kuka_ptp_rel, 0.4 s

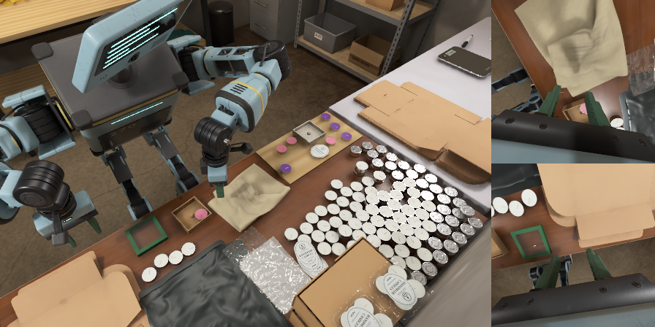R joints 150 58 -96 117 -74 97 -122, 464 -275 121, 0 0 -100, 1 -100 0, 50. L joints 149 26 -104 102 108 -82 131, 510 87 74, 0 0 -100, 85 -53 0, 46. Torso joints 226. Base. Camera 987 -160 789, -53 38 -76, 60 80 -2

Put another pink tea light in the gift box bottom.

R: PTP_REL {A1 0.23, A2 0.01, A3 0.14, A4 -0.03, A5 0.18, A6 0.20, A7 0.01}
L: PTP_REL {A1 3.36, A2 19.46, A3 -3.12, A4 10.70, A5 -2.15, A6 -2.21, A7 -7.02}
SET_torso({t1 -1.7})
